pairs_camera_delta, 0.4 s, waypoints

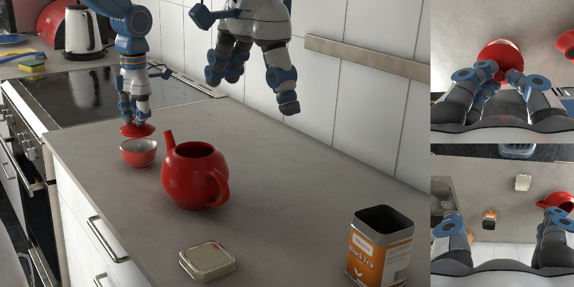R 48 -76 630, 0 92 40, -52 -34 78, 115, tips 0 -72 116, 15 70 117, -15 70 117. L -181 -65 1153, 0 92 40, 52 34 -78, 6, tips 0 15 115, 17 -14 117, -16 -13 117. Camera 528, 0 -92 -40

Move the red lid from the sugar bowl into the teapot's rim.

R: position x=+0 y=+0 z=+0 | L: position x=+1 y=-3 z=-2 rotation rx=-0.1 ry=+0.0 rz=+0.0 grip=-6 thumb thumb_x=+0 thumb_y=-4 thumb_z=-2 index index_x=-4 index_y=+5 index_z=-2 middle middle_x=+3 middle_y=+3 middle_z=-1
